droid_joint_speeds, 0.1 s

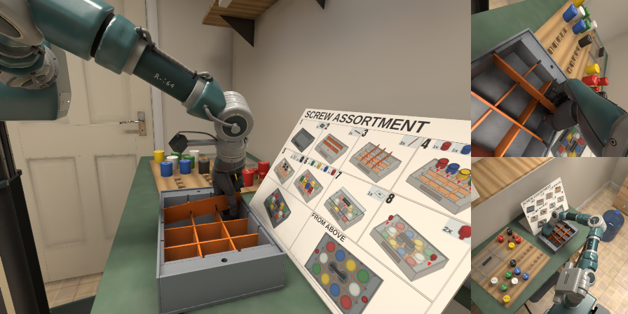R joints -58 109 28 81 135 -53 -105, 478 -454 920, 17 -25 -95, 8 97 -24, 14, tips 15 31 124, 24 62 125, 7 57 124, -10 40 64, -22 40 57. Torso joints 739. Base. Camera 284 -881 1162, 42 88 -25, 91 -42 3

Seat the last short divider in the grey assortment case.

[0.25, -0.05, -0.04, 0.05, -0.11, -0.17, 0.12, 0.82, 0.000, 0.000, 0.000, 0.000, 0.000, 0.000, -0.003, 0.016, 0.001, 0.008, -0.005, 0.018, 0.000, 0.000, 0.000, 0.000, 0.000, 0.000, 0.00]
